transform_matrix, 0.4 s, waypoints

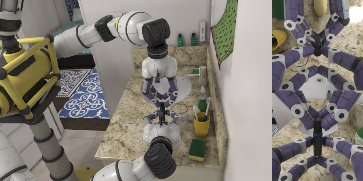R 807 -113 974, -5 96 -27, 100 5 -1, 16, tips 30 -20 234, 29 22 233, -29 7 234, -29 -11 234. L 808 -69 1059, -1 6 -100, -100 2 1, 12, tips 30 18 234, 29 -20 234, -29 -8 234, -29 11 233. Camera 909 -918 1657, -21 82 -53, 98 16 -14
right matrix: -0.001 0.999 -0.053 0.807 0.268 0.051 0.962 -0.113 0.963 -0.013 -0.268 0.974; gripper: 0.016; thumb: 0.030 -0.020 0.234; index: 0.029 0.022 0.233; middle: -0.029 0.007 0.234; ring: -0.029 -0.011 0.234
left matrix: -0.018 -1.000 -0.007 0.808 -0.998 0.018 0.060 -0.069 -0.060 0.008 -0.998 1.059; gripper: 0.012; thumb: 0.030 0.018 0.234; index: 0.029 -0.020 0.234; middle: -0.029 -0.008 0.234; ring: -0.029 0.011 0.233

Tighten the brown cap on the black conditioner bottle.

right matrix: -0.005 0.999 -0.054 0.806 0.268 0.053 0.962 -0.113 0.963 -0.010 -0.268 0.974; gripper: 0.001; thumb: 0.029 0.006 0.221; index: 0.029 -0.018 0.214; middle: -0.029 -0.031 0.212; ring: -0.029 0.027 0.212
left matrix: -0.663 -0.746 0.059 0.827 -0.745 0.666 0.037 -0.076 -0.067 -0.019 -0.998 1.059; gripper: 0.000; thumb: 0.030 -0.009 0.220; index: 0.029 0.020 0.213; middle: -0.029 0.031 0.210; ring: -0.029 -0.026 0.212
